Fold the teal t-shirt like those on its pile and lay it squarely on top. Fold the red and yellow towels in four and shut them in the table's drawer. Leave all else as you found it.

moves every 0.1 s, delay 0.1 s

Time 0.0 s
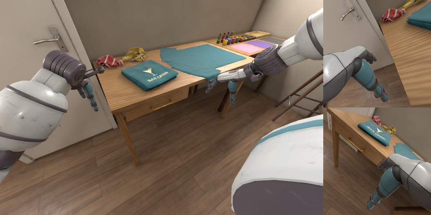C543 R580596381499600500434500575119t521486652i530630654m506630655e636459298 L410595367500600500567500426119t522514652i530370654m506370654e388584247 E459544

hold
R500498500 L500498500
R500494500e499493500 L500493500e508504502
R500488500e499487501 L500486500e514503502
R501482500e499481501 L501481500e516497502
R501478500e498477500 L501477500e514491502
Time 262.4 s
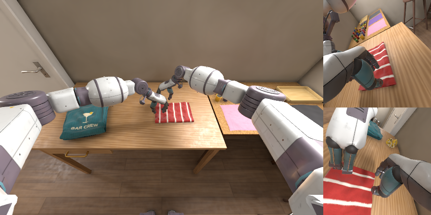C548 R508659423503600499402504522041t521528653i530588654m506589654e596581332 L496660388497600499403497477040t521472653i530412654m506412654e384577320 E500549

R484509495501487503500 L501510492500513498500e503507499
R487509497500490502500 L501510495500510498500
R490509498500493501500 L501509498500507499500
R492509499 L500509500500504499500
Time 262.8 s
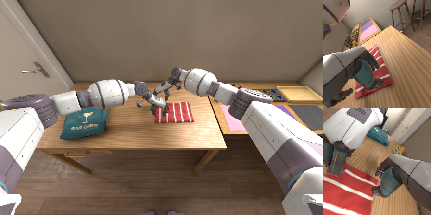C548 R501663421500600500400500505041t521528653i530588654m506589654e588585333 L497664385500600500400500494040t521472653i530412654m506412654e385581320 E500549

R493510498500499500500 L500509500
R493509499 L499509500
R495509500 L500508500
R496508500e494500501 L500508500
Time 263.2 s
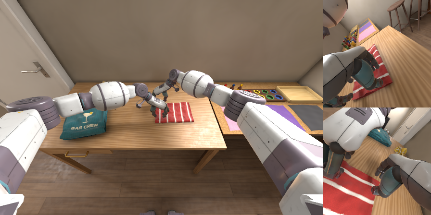C548 R498667421500600500400500503041t521528653i530588654m506589654e584587334 L497668385501600500400501496040t521472653i530412654m506412654e387583319 E500549

R496508500e495500501 L500508500
R497507501 L500507500
R497509500 L500508499
R498508501 L500507500
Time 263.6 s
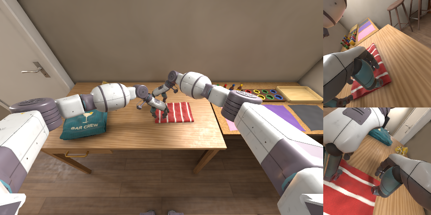C548 R497670421500600500400500503041t521528653i530588654m506589654e581588334 L497671385500600500400500496040t521472653i530412654m506412654e387585319 E500549

R499504502 L500505501
R500503501
hold
hold
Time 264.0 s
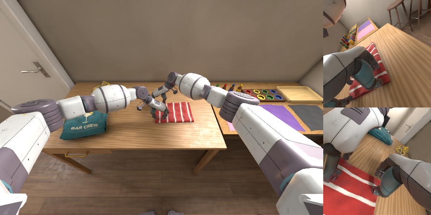C548 R497672421500600500400500503041t521528653i530588654m506589654e580589334 L497673385500600500400500496040t521472653i530412654m506412654e388586319 E500549

hold
hold
hold
R500502499 L500502500
R500505499 L500505500
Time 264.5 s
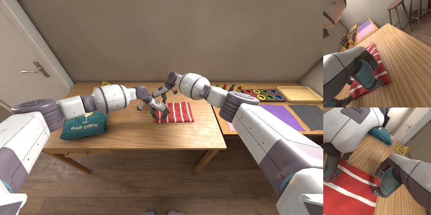C548 R497672421500600500400500503041t521528653i530588654m506589654e580589334 L497673385500600500400500496040t521472653i530412654m506412654e388586319 E500549

R500508499 L500507500
R499508499 L500508500
R499508499 L500508500
R499508499 L500509500e502501501
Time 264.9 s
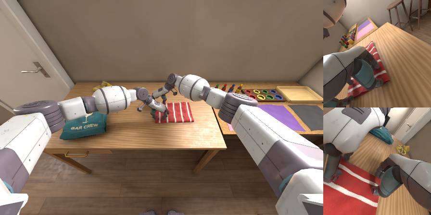C548 R496675421500600500400500503041t521528653i530588654m506589654e579590333 L497676385500600500400500496040t521472653i530412654m506412654e389588319 E500549

R499508499 L500508500
R499506500 L500506500
hold
hold
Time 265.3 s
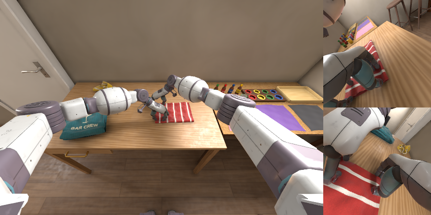C548 R496677421500600500400500503041t522527653i530588654m506589654e577592333 L497679385500600500400500496040t521472653i530412654m506412654e389588319 E500549

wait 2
R501503500t500501500 L500502501
R501504500 L500503500
L499504500
hold
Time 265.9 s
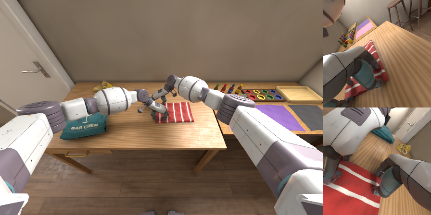C548 R496678421500600500400500503041t521528653i530588654m506589654e577592333 L497679385500600500400500496040t521473653i530412654m506412654e390588319 E500549

R500504501
hold
Rt501502500m500499500 Lt501498500i500501500m500501500
R501504501t501505500i500497500m500495500 L501503501t501494500i500504500m500504500
R503504501 Lt501495500
R503504501i500497500m500495500 L502504501i500504500m500504500
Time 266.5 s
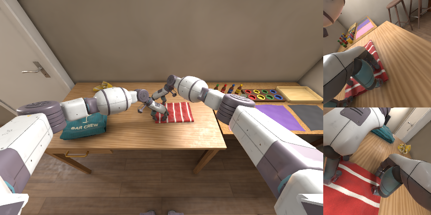C548 R496678421501600500400501503038t521529653i530587654m506586654e577592334 L497679385500600500400500496036t521471653i530414654m506414654e390588320 E500549

R503504501t500499500i500497500m500495500 L502504501t500496500i500505500m500504500
R502504501i500497500m500495500 L503504501t500496500m500504500
R503504501i500496500m500495500 L502504501t500495500i500505500m500504500
R504504501m500495500 L502504501t500495500i500505500m500504500
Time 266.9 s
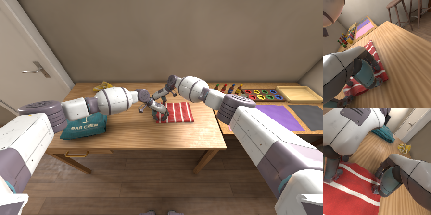C548 R497678421501600500400501503031t521530653i530583654m506580654e578592334 L498679385500600500400500496029t521469653i530419655m506418654e391589320 E500549

R505503501i500496500m500495500 L503504501t500495500i500505500m500504500
Rm500495500 Lt500494500i500505500m500504500
R504503501i500496501m500495500 L503504500t501494500i500505500m500504500
R504503501i500496501m500495500 L503504500t501499500i500506500m500504501
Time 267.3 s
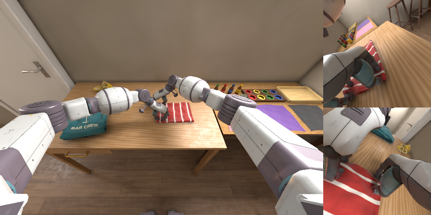C548 R498678421500600500400500503025t521531653i530579654m506574655e578592333 L499679385500600500400500496021t521465654i530424655m506423654e391589320 E500549

R504503501i500495500m500495500 L503504500i500506500m500504501
R505504500i500492499m500495500 L503504500i500506500m500505500
R505504500i500492499m500495500 L503504500i500507500m500506500
R504503501i500494500m500495500 L503504500i500507499m500506499
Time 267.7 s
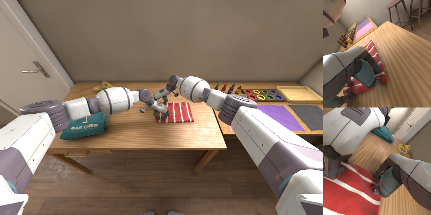C548 R499677421500600500400500503020t521530653i530574655m506568655e579592333 L500678385500600500400500496016t521467654i530430655m506429655e392589320 E500549

R503503501i500495500m500495500 Li500507499m500506500
Ri500494500m500495500 L501504500500500500500i500506499m500505500
Ri500494500 Lm500505500
Ri500493500 Lt500494499i500501499m500501499
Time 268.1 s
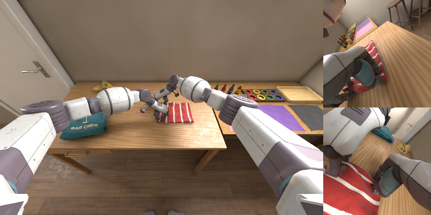C548 R500677421500600500400500503014t521530653i530567655m506562655e580592333 L501678385500600500400500496010t521467654i530437655m506435655e392589321 E500549

Rt500504500i500496499 L500504500t501483496i500508497m500504498
Rt501516498i499491496m500496498 Lt503472492i499514494m500507496
Rt502527494i499485493m500493496 Lt504468488i499519491m501509495
Rt503533490i499484492m501490495 Lt504470489
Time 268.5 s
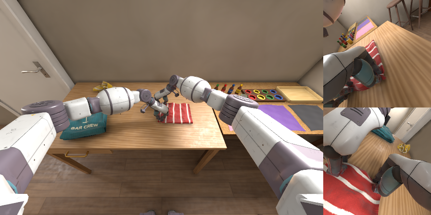C548 R500678421500600500400500503003t521535653i529557653m506559654e580592333 L501679385500600500400500496000t521459653i530440654m506438653e392589321 E500549

Rt503531489i499484492m501491495 Li499519491m501508496
hold
Rt503529490 Lt504471489
R501502500t503529490 L500502500t504470489m500508496
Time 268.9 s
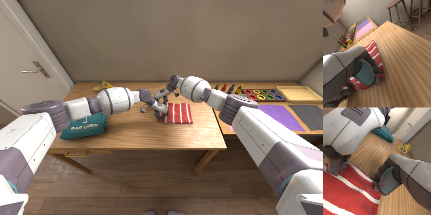C548 R500677421500600500400500503000t522539652i531559654m506559654e580592333 L501679385500600500400500496000t521458652i530440654m506440653e392589320 E500549

R501497500 L500497499
R501491500t502529490 L500491499
R502485501e508490502 L501485500m501507497
R503482501500500501500 L503482500m501507497
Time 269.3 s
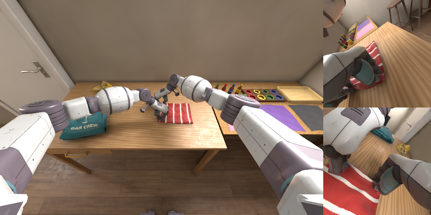C548 R500675420500600500400500503000t522540652i531560654m506558654e581591332 L501676385500600500400500496000t521456652i531440654m506442652e392588320 E500549

R505481500500500502500 L505481500500500502500t504471489
R506484498500500503500 L506482498499500504500e503485509
R509484500500500504500 L508482499500500504500m501507497e505484511
R509484501499500504500t503528490 L509483500500500503500
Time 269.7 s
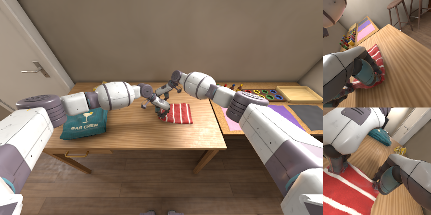C548 R502667421497600501400497503000t522541652i531560654m506559654e587588333 L502668385497600500400497496000t521456652i531439654m506442653e391584322 E500549

R508487500499500503500 L509488499499500503500m501508496
R506492500500500502500 L507492500
R503496500 L504496500500500501500
hold
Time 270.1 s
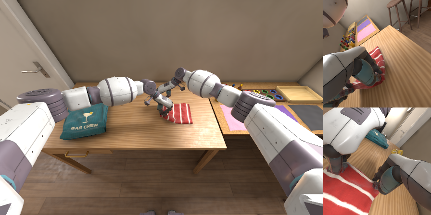C548 R505662421493600501400493503000t522542652i531560654m506559654e591587331 L506663385494600500400494496000t521456653i531439654m506442653e394579326 E500549

hold
R500501500
hold
R503500500500499501500 L502499499500500501500
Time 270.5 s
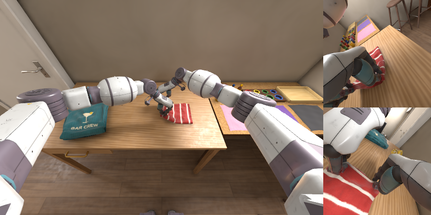C548 R505662421493600501400493503000t522542652i531560654m506559654e592587331 L506663385493600500400493496000t521456653i531439654m506442653e394579326 E500549

R508496500500499503500 L507495499500500503500
R513492500500500504500 L512490499500500504500
R518490500499500505500 L517488498500500505500
R521490499499500506500e517500493 L520489497499500506500
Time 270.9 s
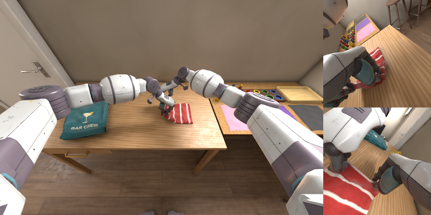C548 R508660421490600501401490503000t522542652i531560654m506559654e595587330 L508661385490600501401490496000t521456653i531439654m506442653e396577328 E500549

R524492500500500507500e519502491 L523490498499500507500
R527495500500500508500e518505489 L526493498500500508500
R529499500500500509500e515509488 L529496499500500509500
R532501501500500510500e513510488 L531500499500499510500
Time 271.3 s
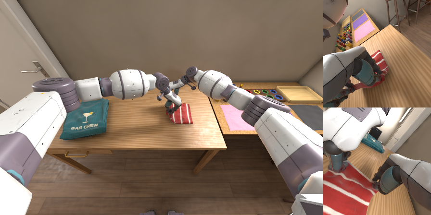C548 R518656420479598500402479503000t522542652i531560654m506559654e602588327 L518656385480598500402480496000t521456653i531439654m506442653e406573334 E500549

R534504501500500510500 L533503499500499510500
R534505501499500510500 L533505499500500510500e547491515
R531506500499500510500 L532505499500500510500
R529508501500500509500 L529506499501500509500
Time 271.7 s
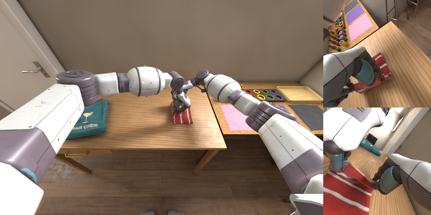C548 R529657421467595500405468503000t522542652i531560654m506559654e606593322 L529657385468595499405468496000t521456653i531439654m506442653e423569340 E500549

R526512500500500508500 L527510499501500508500
R523515500500500507500 L523514499500500507500
R520516500500500506500 L521516499500500507500
R518516501500500505500 L518517499500500506500
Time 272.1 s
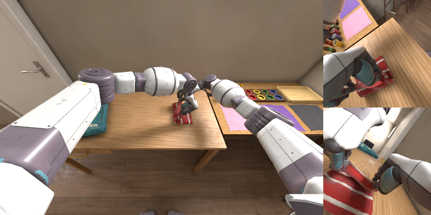C548 R540661421455589500411455503000t522542652i531560654m506559654e606597319 L540661385456590499410456496000t521456652i531439654m506442653e440569343 E500549

R514516501500500505500 L516515499501500505500
R510513500500500504500 L511512499501500503500
R505508500 L506507499
L501503499500500500500
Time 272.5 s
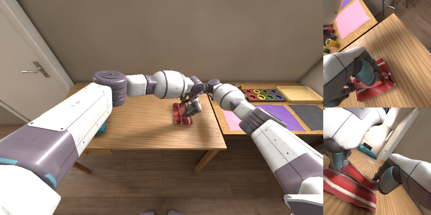C548 R545666421450586500414450503000t522542652i531560654m506559654e602600320 L545666385450587500413450496000t521456652i531439654m506442653e452571342 E500549

hold
hold
L500501499
hold
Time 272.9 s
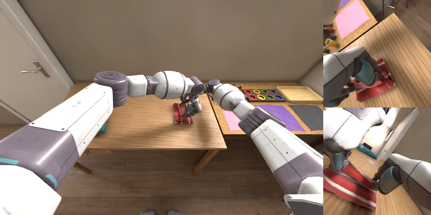C548 R546666421450586500414450503000t522542652i531560654m506559654e602600320 L546666385450587500413450496000t521456652i531439654m506442653e453572342 E500549

hold
R501502500 L501502499
R503504500 L503504498
R505507499 L506507497
R507509499 L509509496
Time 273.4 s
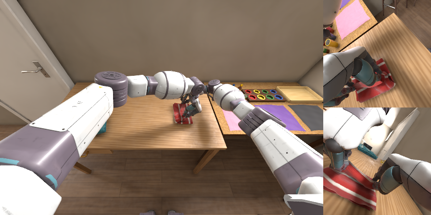C548 R546667421450586500414450503000t522542652i531560654m506559654e602600320 L546667385450587500413450496000t521456652i531439654m506442653e454572342 E500549

R509510499 L510510495e511502498
R509509500 L509510495e510502498
R508508500 L508508496e509503498
R507508500 L507508495e507506498
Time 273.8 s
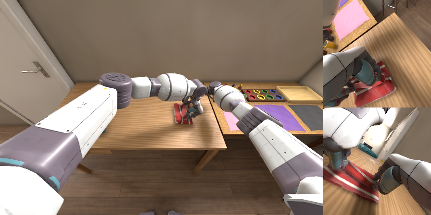C548 R550670420450586500414450503000t522542652i531560654m506559654e599600321 L550670384450587500413450496000t521456652i531439654m506441654e457573342 E500549

R504506500 L505506496
Ri497480491
hold
hold
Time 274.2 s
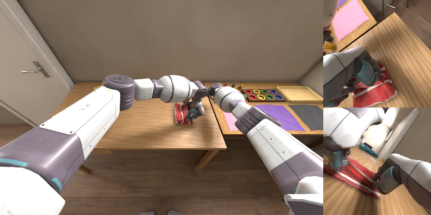C548 R552673420450586500414450503000t522542652i531560654m506559654e598600321 L552673383450587500413450496000t521456652i531439654m506441654e460575341 E500549

hold
R500500502t502523492i498486494m501496497 Lt503476491i498515493m500504497
R501500502501500499500t500507497i499504500m500511500 Lt502493497i499497499m500490500
Rt499491500i499521502m500520501 L501501498500500499500t501512501i499477502m500480501
R500501501500500498500t499486501i499527501m500523501 Lt501518501i499477501m501477501
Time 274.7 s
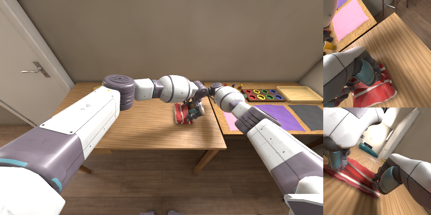C548 R552672420450587500413450503000t522542652i532560654m506561654e599600321 L552673383450587500413450496000t520454652i530437655m505438654e460575341 E500549

R500501500t499484502i499526499m500517500 L501500499500499498500t501521502i499480500m501483500
R500501500500499498500t500491501i499514499m500512500 Lt500510501i500490499m500488500
R501501500t500497500 L501501501500500498500t500503500m500495500
R501500500500500499500
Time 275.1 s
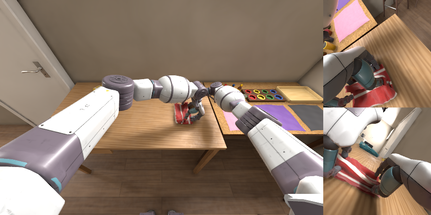C548 R552673420452588500412452503036t521529653i530587655m506584654e599600321 L552673382452588500412452495036t522472653i529415655m506416654e459575341 E500549

R502500499500500499500 L501501500500500498500
R501500499500500498500i500499500
R501501500
L501500500500500499500
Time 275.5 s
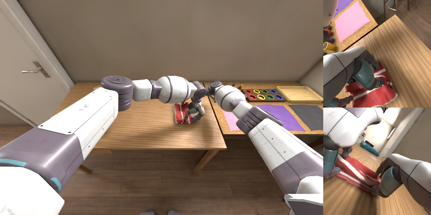C548 R553673420454589500411454503041t521527653i529589655m506588655e600599321 L553673383454589500411454496040t522472653i530412655m506412655e458576341 E500549

hold
hold
hold
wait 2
R500499500
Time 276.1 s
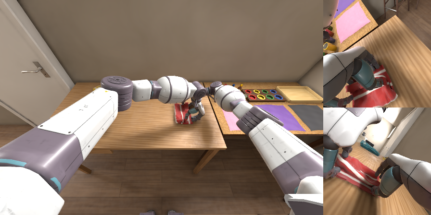C548 R553673420454589500411454503041t521527653i529588655m506588655e600599321 L553673383455589500411455496040t522472653i530412655m506412655e457576341 E500549

hold
hold
hold
R500499499500500498500t500497500i500504500m500503500e508497498 L499499501500500498500t500503500i500497500m500497500
R500499499500500496500t500494500i500507500m500507500 L499499502500500497500t500506500i500494500m500493500
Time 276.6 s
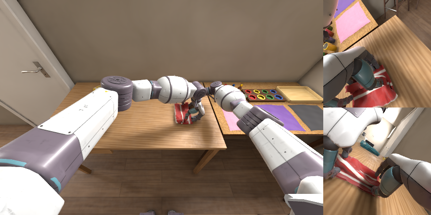C548 R553673420454589500411454503041t521527653i529588655m506588655e600599321 L553673383455589500411455496040t522472653i530412655m506412655e457576341 E500549

R500498499500500495500t500491500i500510500m500510500 L498499503500500496500t500509500i500491500m500490500
R498498499500500495500t500489500i500511500m500511500 L498499502500500495500t500511500i500490500m500489500
R499498499500500495500 L496498503500500494500t500509500i500492500
R499498499500500494500 L497498503500500493500
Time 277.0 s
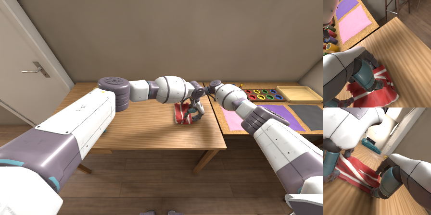C548 R553672420460592500408460503059t521519653i529598655m506598655e604598320 L553673383460592500409460496058t521481653i530403655m506402655e454577341 E500549

R498498499500500493500 L498499503499500492500
R499499499501500493500 L497500503499500492500m500499500
R499499499501500493500 L498500502500500493500
R499500499500500492500 L498500501500500493500
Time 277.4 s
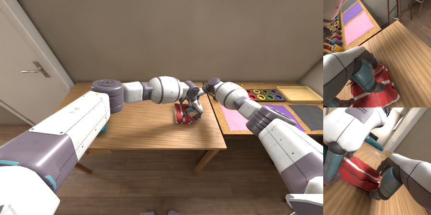C548 R553672419469595500405469503068t521514653i529602655m506602655e608596319 L552672385470595500405470496067t521486653i530398655m506398655e447580340 E500549

R499500500500500491500 L498501500500500491500
R499503500500500490500 L497503501500500489500
R499505500500500490500 L497507500500500489500e481513493
R498505500500500490500 L498509500500500490500
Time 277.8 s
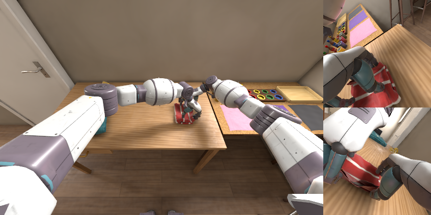C548 R553673419481598500402481503068t521514653i529602655m506602655e610594319 L552673385481598500402481496068t521486653i530398655m506398655e440584338 E500549

R500505501500500491500e501491505 L499507501500500491500
R500506500500500493500e500493505 L499508499500500493500
L499505500
hold
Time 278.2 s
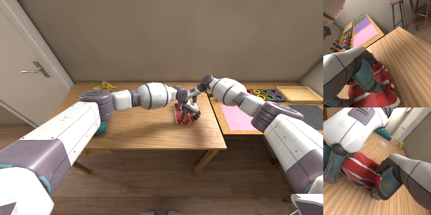C548 R553675419494600500400494503068t521514653i529602655m506602655e610591321 L552676385494600500400494496068t521486653i530398655m506398655e434589335 E500549

R500499500500500500500
hold
hold
hold
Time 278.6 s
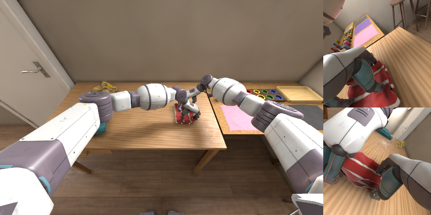C548 R553675419495600500400495503068t521514653i529602655m506602655e610590321 L552677385494600500400494496068t521486653i530398655m506398655e434590335 E500549

hold
hold
R500500501
L500499500500500499500
hold
